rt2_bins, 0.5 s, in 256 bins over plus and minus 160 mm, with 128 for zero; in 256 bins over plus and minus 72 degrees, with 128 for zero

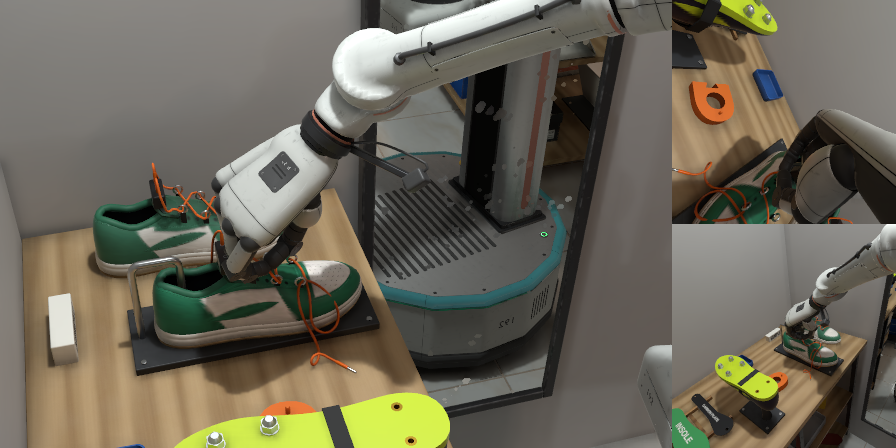R 660 -188 127, 14 -28 -95, 82 56 -5, 0, tips 24 58 155, 26 74 158, 9 63 90, -14 60 80, -31 59 73. Base. Camera 624 727 918, -5 -78 -62, -100 6 0

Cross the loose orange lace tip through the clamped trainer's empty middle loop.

0 126 127 127 129 127 125 255 127 123 131 127 134 131 128 128 127 128 129 128 128 128 128 128 128 128
